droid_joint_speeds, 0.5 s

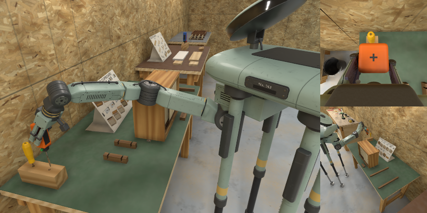R joints -40 104 -85 51 70 -81 54, 593 693 238, 45 36 -82, 62 -79 -1, 41. Torso joints 605. Base. Camera -295 719 731, 74 -51 -45, -58 -82 -2

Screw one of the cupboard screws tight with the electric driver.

[0.66, 0.20, 0.25, 0.69, 0.19, -0.25, 0.12, 0.83, 0.003, 0.000, 0.000, 0.000]
